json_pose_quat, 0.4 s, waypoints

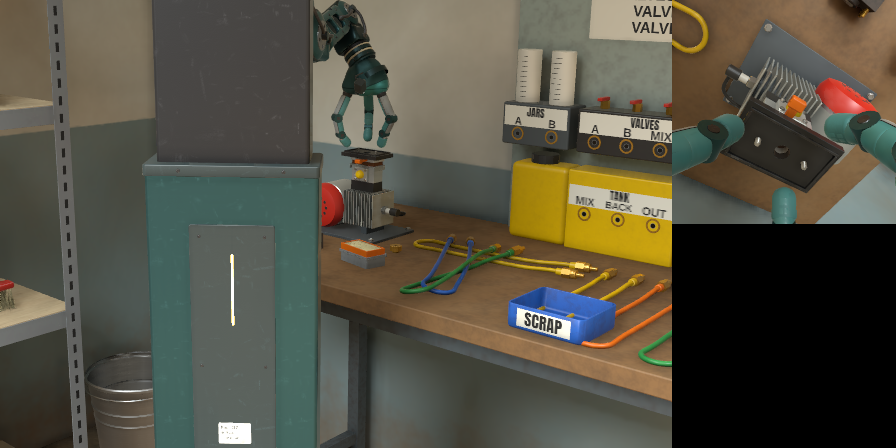R 530 -181 204, 5 -1 -100, 60 80 2, 63, tips 0 -39 152, 34 20 153, -35 20 153. Base. Camera -1410 -170 505, 97 2 -24, 3 -100 1
{"arm": {"position": [0.530, -0.181, 0.204], "rotation": [0.023, 0.318, 0.948, 0.002], "gripper": 0.063, "thumb": [0.000, -0.039, 0.152], "index": [0.034, 0.020, 0.153], "middle": [-0.035, 0.020, 0.153]}, "base": [0.000, 0.000, 0.000]}

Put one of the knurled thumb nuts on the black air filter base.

{"arm": {"position": [0.483, -0.111, 0.204], "rotation": [0.127, 0.253, 0.959, 0.004], "gripper": 0.034, "thumb": [0.000, -0.024, 0.152], "index": [0.024, 0.014, 0.153], "middle": [-0.022, 0.012, 0.153]}}
